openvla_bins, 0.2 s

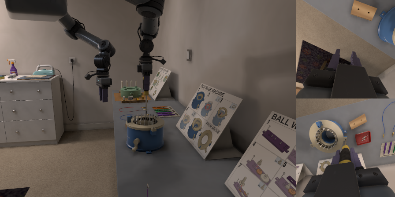R -11 -60 1140, 0 97 23, -15 -23 96, 30. L -246 3 1217, -1 97 23, 50 20 -84, 36. Base. Camera 473, 1 -97 -23

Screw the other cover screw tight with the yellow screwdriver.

128 128 128 128 208 148 0 128 128 128 128 128 128 98 128 128 128
